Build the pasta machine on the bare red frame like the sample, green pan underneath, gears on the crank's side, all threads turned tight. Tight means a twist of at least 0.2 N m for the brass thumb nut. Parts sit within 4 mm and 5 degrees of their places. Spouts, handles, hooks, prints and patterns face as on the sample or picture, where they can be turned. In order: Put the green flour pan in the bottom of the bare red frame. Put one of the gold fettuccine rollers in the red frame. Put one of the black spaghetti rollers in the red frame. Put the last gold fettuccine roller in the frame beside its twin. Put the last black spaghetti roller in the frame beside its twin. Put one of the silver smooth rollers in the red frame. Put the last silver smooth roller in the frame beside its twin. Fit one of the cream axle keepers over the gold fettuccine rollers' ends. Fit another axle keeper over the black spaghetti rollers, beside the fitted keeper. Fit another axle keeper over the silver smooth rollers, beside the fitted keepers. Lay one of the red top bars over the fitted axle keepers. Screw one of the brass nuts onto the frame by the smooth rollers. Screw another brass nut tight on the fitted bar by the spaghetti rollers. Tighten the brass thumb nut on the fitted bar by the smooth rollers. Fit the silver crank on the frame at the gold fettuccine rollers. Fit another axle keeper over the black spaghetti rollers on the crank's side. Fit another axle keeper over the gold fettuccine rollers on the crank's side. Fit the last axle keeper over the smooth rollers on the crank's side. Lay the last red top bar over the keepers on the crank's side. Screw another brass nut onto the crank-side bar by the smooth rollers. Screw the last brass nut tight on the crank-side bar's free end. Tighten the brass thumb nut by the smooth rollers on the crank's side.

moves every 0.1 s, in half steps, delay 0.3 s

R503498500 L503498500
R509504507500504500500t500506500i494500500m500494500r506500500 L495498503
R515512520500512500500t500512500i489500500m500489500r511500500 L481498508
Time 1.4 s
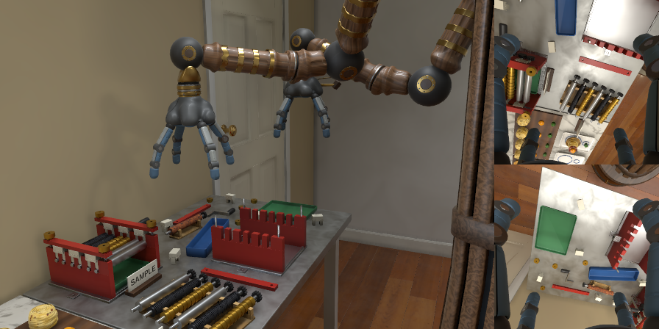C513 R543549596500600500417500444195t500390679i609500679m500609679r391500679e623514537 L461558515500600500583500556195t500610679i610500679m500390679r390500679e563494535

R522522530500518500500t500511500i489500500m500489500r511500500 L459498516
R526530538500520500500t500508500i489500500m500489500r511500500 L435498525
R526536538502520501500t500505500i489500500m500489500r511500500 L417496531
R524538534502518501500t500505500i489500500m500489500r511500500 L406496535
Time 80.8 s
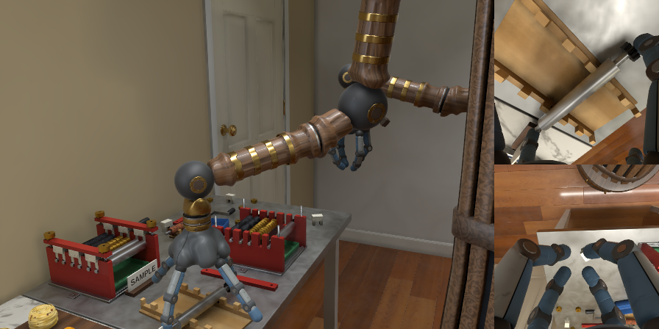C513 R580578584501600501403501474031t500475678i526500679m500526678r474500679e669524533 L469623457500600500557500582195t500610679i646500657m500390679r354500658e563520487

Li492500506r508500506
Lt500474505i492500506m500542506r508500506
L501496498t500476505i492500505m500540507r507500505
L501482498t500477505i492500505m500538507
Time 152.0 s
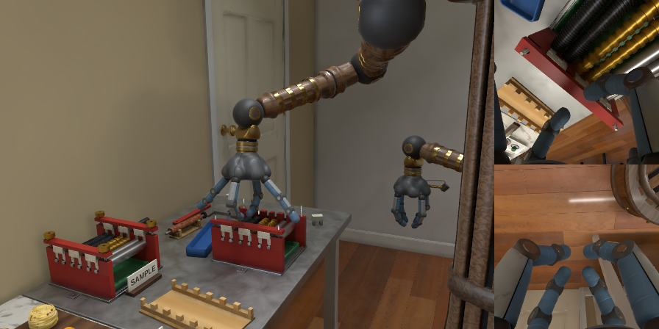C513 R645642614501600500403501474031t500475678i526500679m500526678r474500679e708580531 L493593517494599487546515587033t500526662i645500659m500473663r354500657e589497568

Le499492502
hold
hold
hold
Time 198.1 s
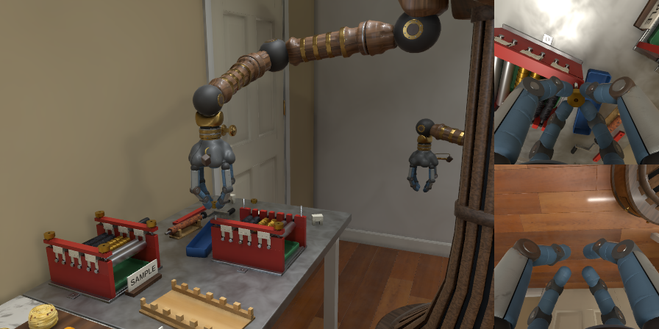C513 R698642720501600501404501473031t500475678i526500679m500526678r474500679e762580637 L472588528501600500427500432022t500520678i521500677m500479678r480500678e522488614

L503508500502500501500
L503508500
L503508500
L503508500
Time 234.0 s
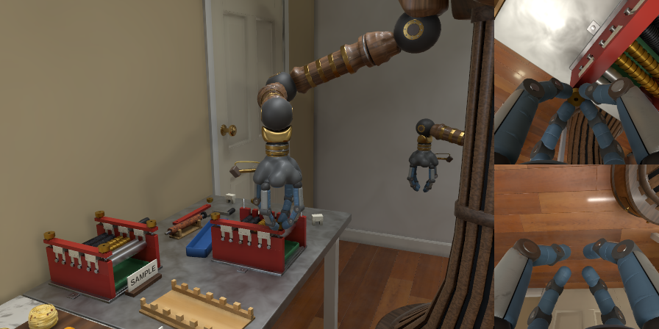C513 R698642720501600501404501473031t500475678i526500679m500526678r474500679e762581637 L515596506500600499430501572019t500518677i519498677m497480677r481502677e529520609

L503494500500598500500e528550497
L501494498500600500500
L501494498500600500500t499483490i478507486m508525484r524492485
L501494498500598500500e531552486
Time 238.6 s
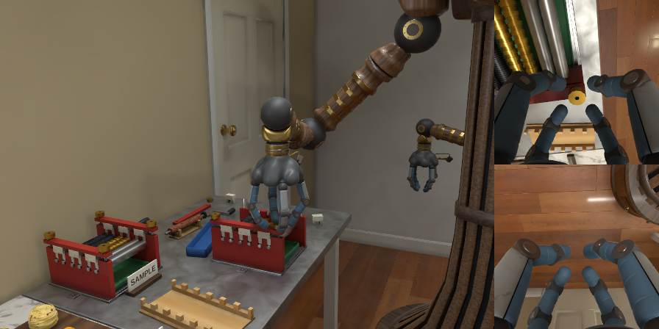C513 R698642720501600501404501473031t500475678i526500679m500526678r474500679e762581637 L515596506500600500599500515056t500538679i537500679m500463679r463500679e550554599

hold
L503494500e491488505
L503478500e474470513
L502462504500496500500e461450520
L495450519500488500500e453426540
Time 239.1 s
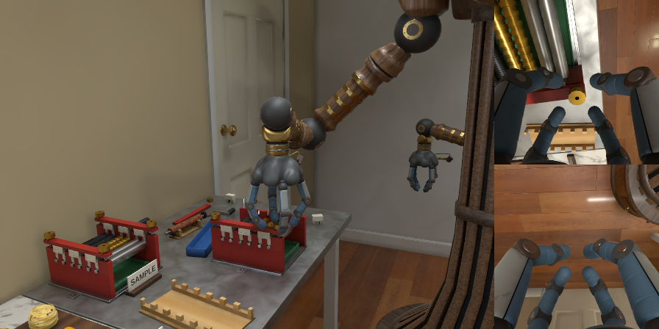C513 R698642720501600501404501473031t500475678i526500679m500526678r474500679e762581637 L515595506500600500599500515060t500540679i540500679m500460679r461500679e549553600

L489452537500478500500e453406560
L484472559501464498500e475416574
L479492578501454498500e505442581
L474500594498444499500e525452588
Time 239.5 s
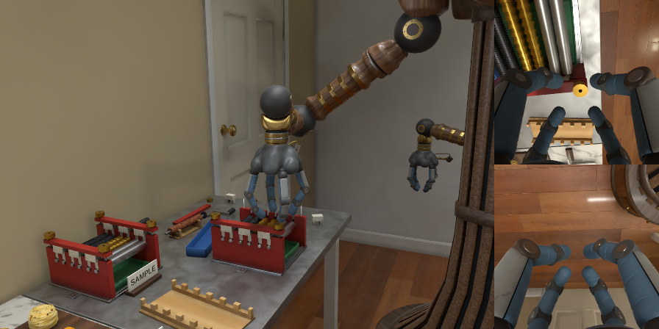C513 R698642720501600501404501474031t500475678i526500679m500526678r474500679e761580637 L514586510499600500597501524060t500540679i540500679m500460679r461500679e540538608

L470502603498438499500
L467504609500436500500
L467504609503434500500
L469504608503434500500e539446574
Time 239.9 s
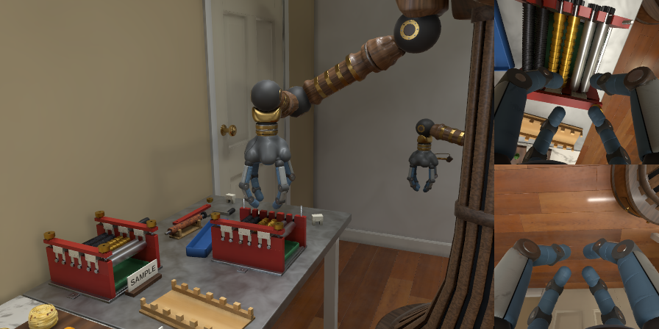C513 R698642720501600501404501473031t500475678i526500679m500526678r474500679e762581637 L507586533500600499575501566060t500540679i540500679m500460679r461500679e543526627

L469504608500434500500e541442571
L469504608500434500500
L469504608502434501500
L467504606502434501500
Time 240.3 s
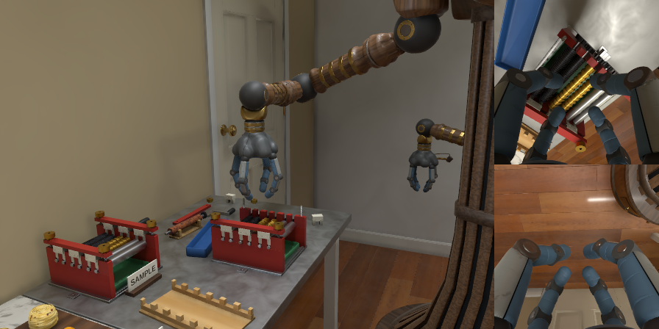C513 R698642720501600501404501473031t500475678i526500679m500526678r474500679e762581637 L500588554500600500539500592060t500540679i540500679m500460679r461500679e552515644

L466504608502434501500
L467504606500434500500e534456537
L467504606500434500500e531458532
L468504605502436501500e527464527
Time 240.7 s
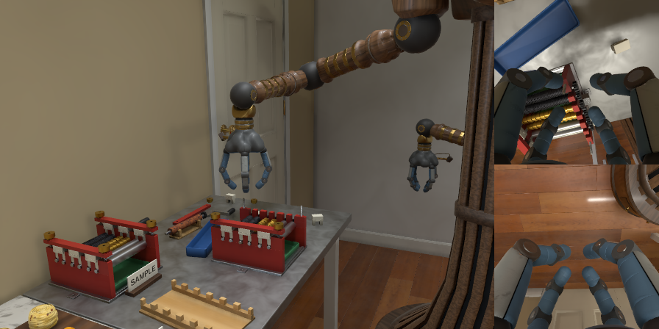C513 R699642720501600501404501473031t500475678i526500679m500526678r474500679e762581637 L492589578500600500489500599060t500540679i540500679m500460679r461500679e562506654

L470506603502436501500
L469506600502438501500
L470510596502440501500
L474528584502448501500e515516504
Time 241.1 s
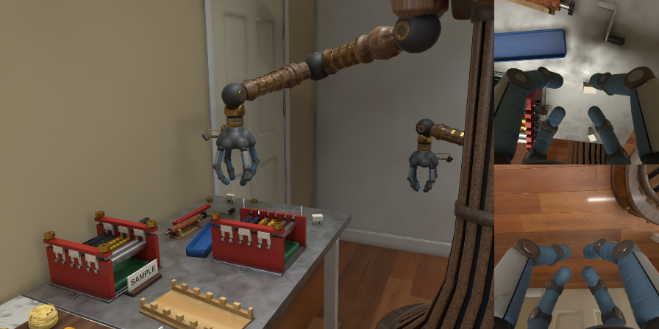C513 R699642720501600501404501473031t500475678i526500679m500526678r474500679e762581637 L485591602500600500443500582060t500540679i540500679m500460679r461500679e568497660

L481548566502458501500
L487564539502474501500
L495570516502488501500
L499572502
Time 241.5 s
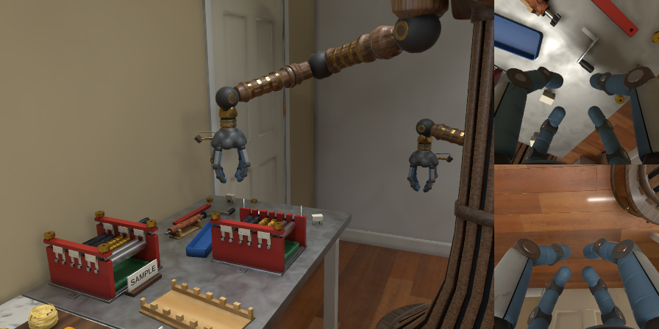C513 R699642720501600501404501473031t500475678i526500679m500526678r474500679e762580637 L479597621500600500415500553060t500540679i540500679m500460679r461500679e571499662

L502568497e494536485
L502554497e494526488
L501536498
L501516498
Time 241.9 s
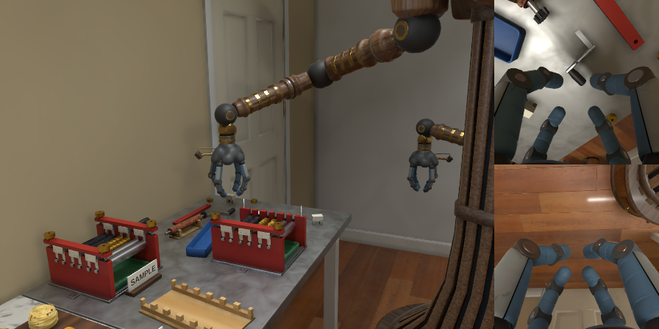C513 R699642720501600501404501473031t500475678i526500679m500526678r474500679e762580637 L478613623500600500413500549060t500540679i540500679m500460679r461500679e570508659

hold
L501498498
hold
hold
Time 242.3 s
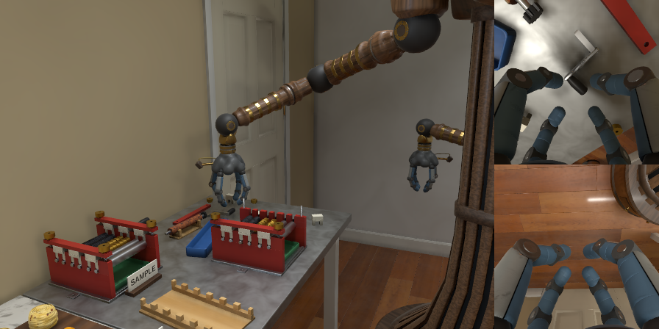C513 R699642720501600501404501473031t500475678i526500679m500526678r474500679e762580637 L478618623500600500413500549060t500540679i540500679m500460679r461500679e569510657

hold
L500498497
L500500497
hold
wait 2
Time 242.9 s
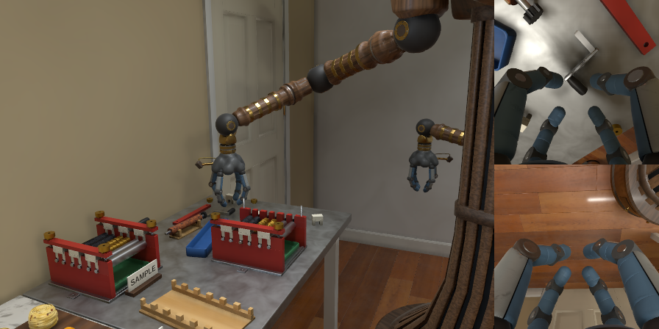C513 R699642720501600501404501473031t500475678i526500679m500526678r474500679e762580637 L478618623500600500413500549060t500540679i540500679m500460679r461500679e569511657

L501510498
L502526497
L502536497500502500500
L501538498
L501530498
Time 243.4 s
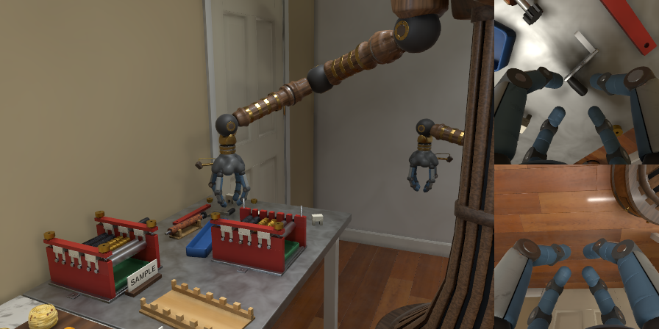C513 R699642720501600501404501473031t500475678i526500679m500526678r474500679e762580637 L478620623500600500413500549060t500540679i540500679m500460679r461500679e569512656

L500518500
L501508498
hold
hold
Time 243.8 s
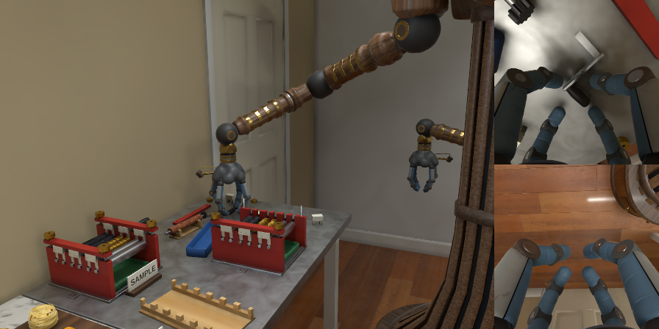C513 R699642720501600501404501473031t500475678i526500679m500526678r474500679e762580637 L478627623500600500413500550060t500540679i540500679m500460679r461500679e568516654

hold
Lt500495500i494500500m500506500r506500500
Lt500489500i488500500m500511500r511500500
Lt500498500i496500499m500504499r504500499
Lt500497499i494500498m500505498r506500498
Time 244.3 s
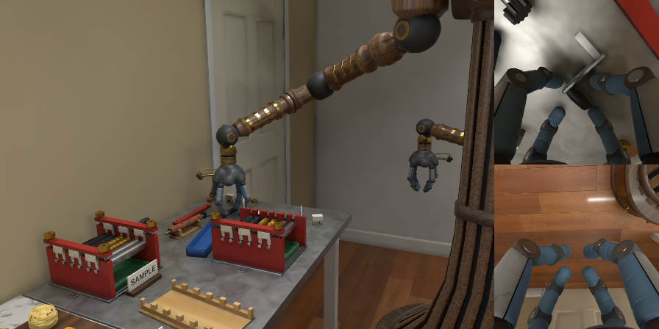C513 R699642720501600501404501473031t500475678i526500679m500526678r474500679e762580637 L478628623500600500413500550059t500540679i540500679m500460679r461500679e569517654

Lt500497500i499500499m500504500r501500499
Lt500497500i496500499m500503500r504500499
Lt500498499i495500498m500503499r505500498
Lt500499499i494500498r506500498
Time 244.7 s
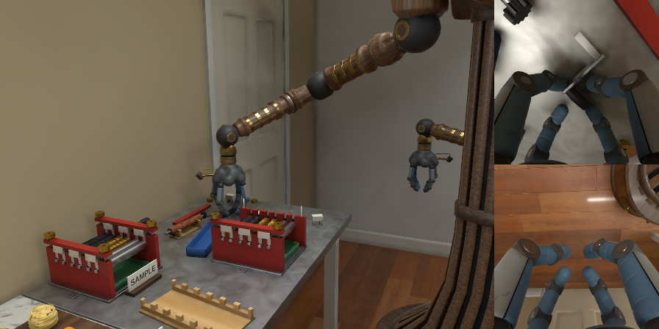C513 R699642720501600501404501473031t500475678i526500679m500526678r474500679e762580637 L478628623500600500413500550045t500533678i533500678m500468678r467500679e569517654

Lm500502499
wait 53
L501484498
L501458498e499474512
L501432498e501458518
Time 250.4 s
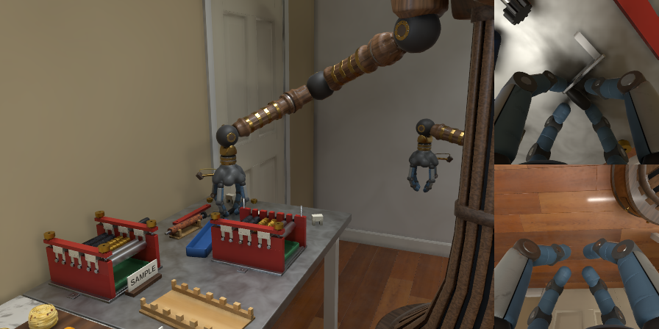C513 R699642720501600501404501473031t500475678i526500679m500526678r474500679e762580637 L478628623500600500413500550037t500530678i532500679m500473677r468500679e569517654

L502414501e504452521
L501414498
L501428498
L501452498
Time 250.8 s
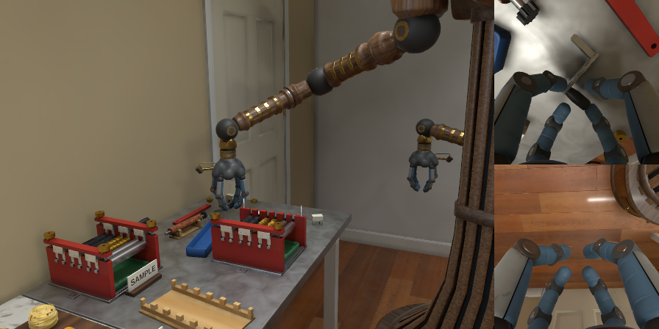C513 R699642720501600501404501473031t500475678i526500679m500526678r474500679e762580637 L478618623500600500413499550037t500530678i532500679m500473677r468500679e570509658

L501480498
hold
hold
L501498498
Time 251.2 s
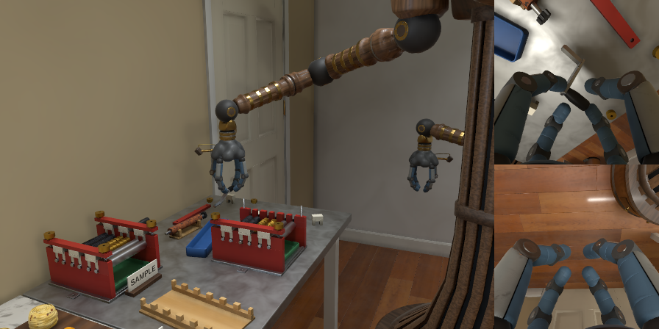C513 R699642720501600501404501473031t500475678i526500679m500526678r474500679e762580637 L478604623500600500413499550037t500530678i532500679m500473677r468500679e571503661

hold
hold
hold
hold
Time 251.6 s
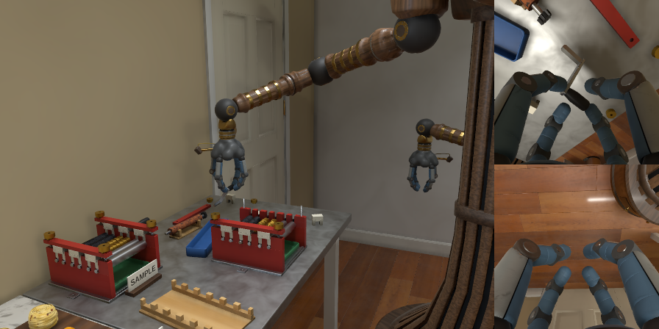C513 R699642720501600501404501473031t500475678i526500679m500526678r474500679e762580637 L478604623500600500413500550037t500530678i532500679m500473677r468500679e570503660

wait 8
L513496487498500496500t500498500i493500498m500502500r507500498
L527494473495500491500t500495499i488500496m500506498r511500496
L546492455491500485500t500495498i487500495m500507497r513500495e500502500
L561492441488500480500e500502500
L570490433486502476500e501508498
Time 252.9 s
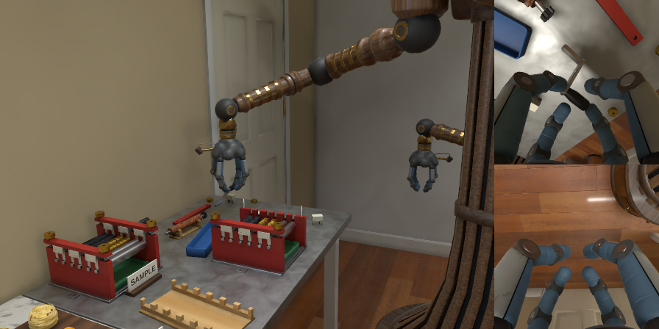C513 R699642720501600501404501473031t500475678i526500679m500526678r474500679e762580637 L481604620503600498413504550033t500527677i532500679m500475677r468500679e571504660

L575490427484502475500e501514496
L577490425484500475500e499516494
L577490425485500473500e498518493
L578490424484500472500e499526492
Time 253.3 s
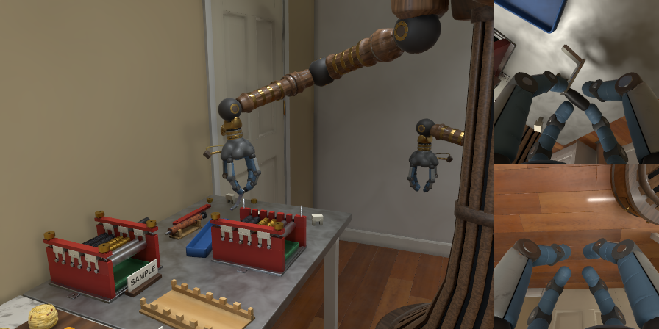C513 R699642720501600501404501473031t500475678i526500679m500526678r474500679e762581637 L496602606519597488416522549025t500524676i531500679m500480674r469500679e571505661

L577492425484500472500e500530490
L569492432486500476500e500528490
L559496442486500479500e502526491
L545510456491502483500
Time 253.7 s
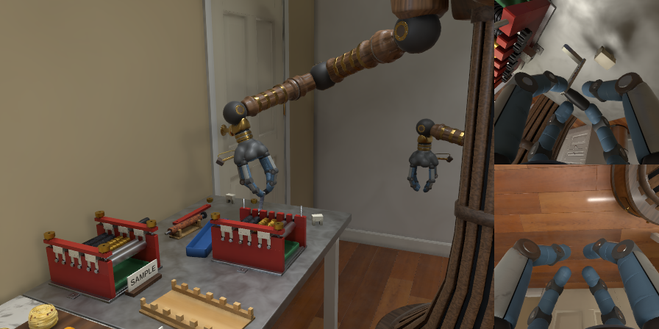C513 R699642720501600500404501473031t500475678i526500679m500526678r474500679e762581637 L514600590537590478422543546025t500524676i531500679m500480674r469500679e572510659

L529524472494502488500
L515532484
L505530494
L501518498
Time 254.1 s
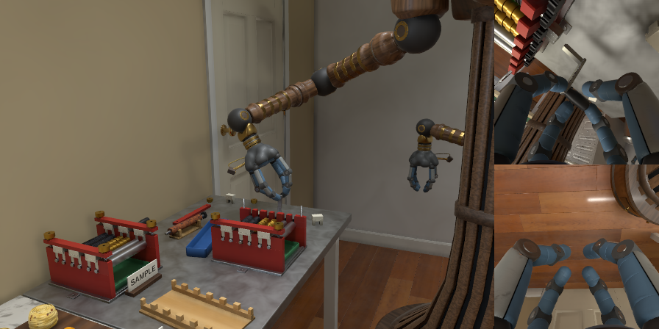C513 R699642720501600501404501473031t500475678i526500679m500526678r474500679e762581637 L524602580548583472429556543025t500524676i531500679m500480674r469500679e572515657

hold
hold
hold
L501498498
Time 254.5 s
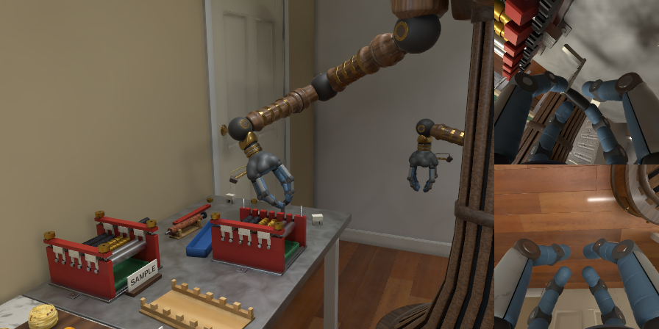C513 R699642720501600501404501473031t500475678i526500679m500526678r474500679e762581637 L525606580548583471429556543025t500524676i531500679m500480674r469500679e573518656

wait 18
L496498492497498498500
L491500485494496495500
L491500485
L493500487
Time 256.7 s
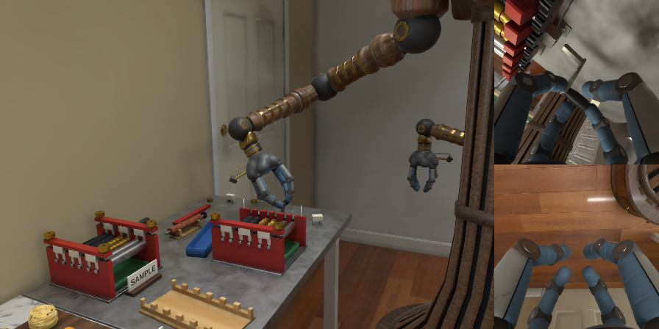C513 R699642720501600501404501473031t500475678i526500679m500526678r474500679e762581637 L524606579549582471429557542025t500524676i531500679m500480674r469500679e572519656

L497498488498500499500e488498493
L497498490
L498500493500500500500
hold
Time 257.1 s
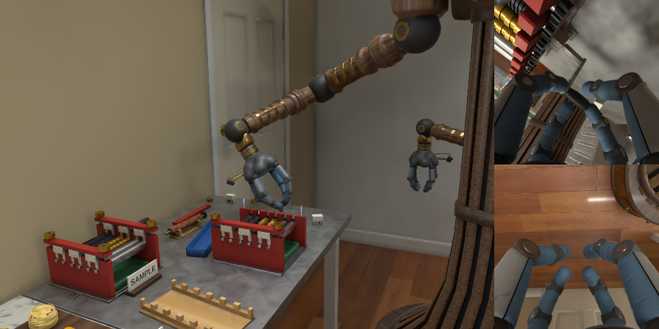C513 R699642720501600501404501473031t500475678i526500679m500526678r474500679e762581637 L523606577551581470430559540025t500524676i531501679m500480674r469500679e569519653

hold
hold
hold
hold
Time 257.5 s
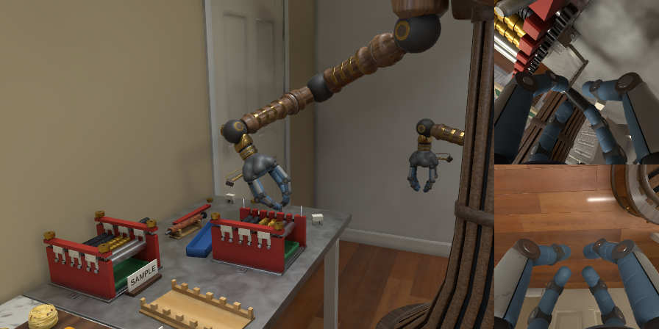C513 R699642720501600501404501473031t500475678i526500679m500526678r474500679e762581637 L522606576552580470430560540025t500524676i531502679m500480674r469498679e568519653

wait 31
L505498504
L509500512
L510500516
L510498513
L507498508
hold
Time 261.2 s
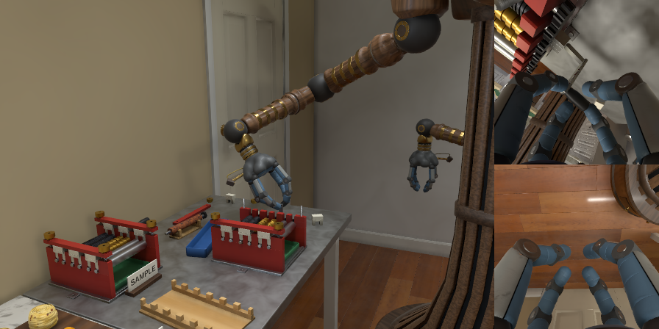C513 R699642720501600501404501473031t500475678i526500679m500526678r474500679e762581637 L523607578551580470430560539025t500524676i531501679m500480674r469500679e570519654

hold
hold
hold
hold
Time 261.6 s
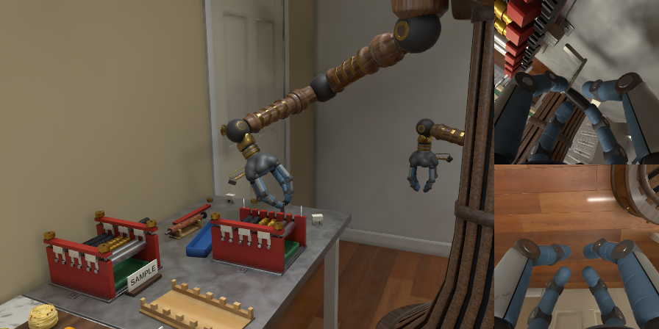C513 R699642720501600501404501473031t500475678i526500679m500526678r474500679e762581637 L524606579551580470430560539025t500524676i531501679m500480674r469500679e571519655

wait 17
L499498492499500502500
L496498486499498502500
L496498486499498502500
L496498486
L496498489
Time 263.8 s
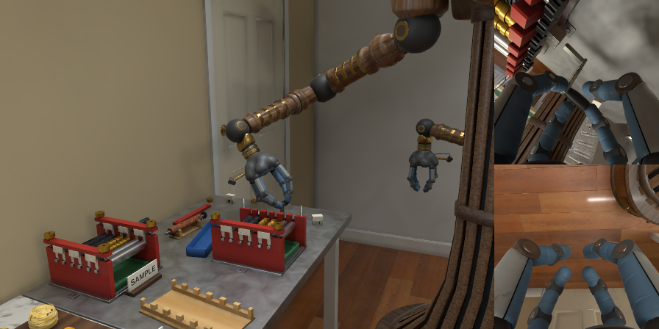C513 R699642720501600501404501473031t500475678i526500679m500526678r474500679e762581637 L524606578551580469430559539025t500524676i531501679m500480674r469500679e571519654

L498498493
L501498496
hold
hold
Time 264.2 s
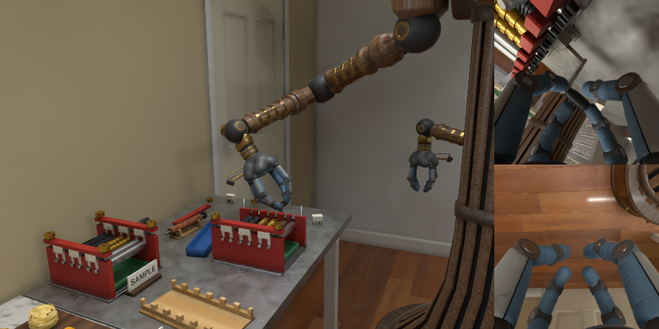C513 R699642720501600501404501473031t500475678i526500679m500526678r474500679e762581637 L523606576551580469429559538025t500524676i531501679m500480674r469500679e569520653

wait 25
L498500493
L493500487
L491498483
L492498481e485496493
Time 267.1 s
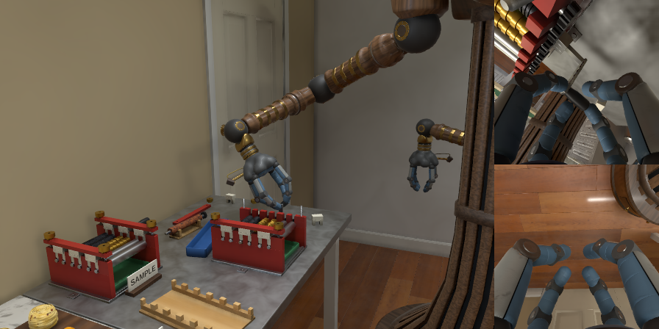C513 R699642720501600501404501473031t500475678i526500679m500526678r474500679e762581637 L523606576551580469429559538025t500524676i531501679m500480674r469500679e569520653

L495498483
L494498488
hold
hold
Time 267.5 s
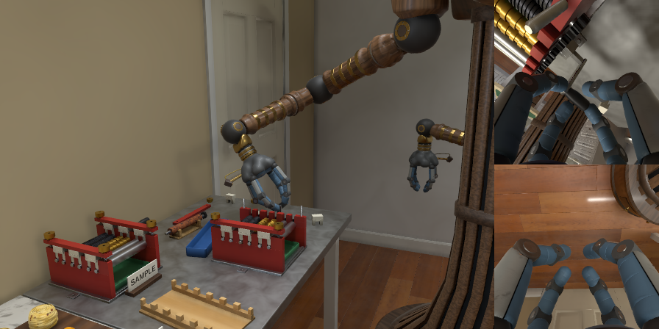C513 R699642720501600501404501473031t500475678i526500679m500526678r474500679e762581637 L521606572551580469429559538025t500524676i531501679m500480674r469500679e566520651

hold
hold
hold
hold
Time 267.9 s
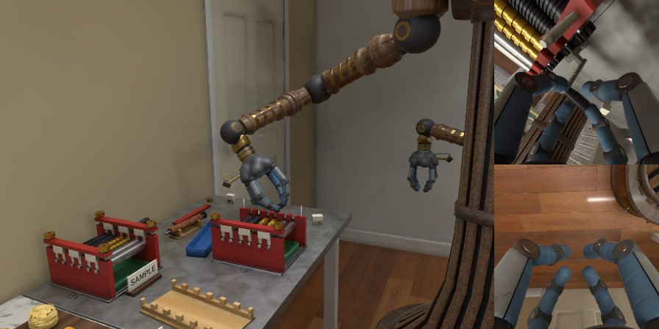C513 R699642720501600501404501473031t500475678i526500679m500526678r474500679e762581637 L520606571551580469429559538025t500524676i531501679m500480674r469500679e565520651

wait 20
Lt500501500i489499495m500499500r511500495
Lt500507502i496499498m500492503r504500498
Lt500512503i505499499m500484504r496500499
Lt500512503i507499500m500483504r493500500
Li507499500r493500500
Lr495500501
Li502500500r498500500
Lt500501500
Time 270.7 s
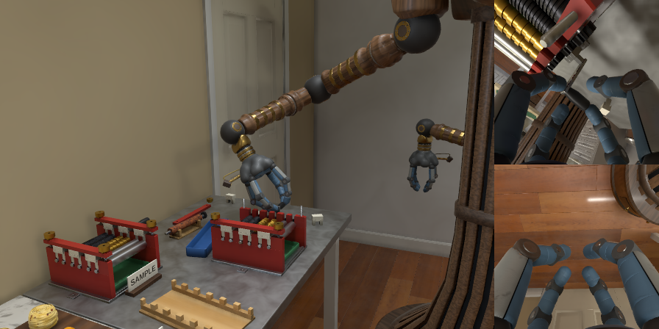C513 R699642720501600501404501473031t500475678i526500679m500526678r474500679e762581637 L520606571551580469429559538052t500536679i536500678m500465678r464500678e565520651

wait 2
L501490498
L501474498
L500458503502502501500
L498444509505506504500e507464521
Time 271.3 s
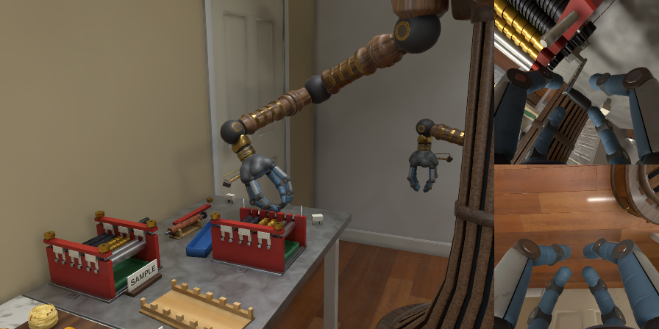C513 R699642720501600501404501473031t500475678i526500679m500526678r474500679e762581637 L520606571551580469429559538058t500539679i539500679m500461679r461500679e565520651

L491454524513516510500
L482484542524528519500
L473514560530540526500
L465530574536548531500
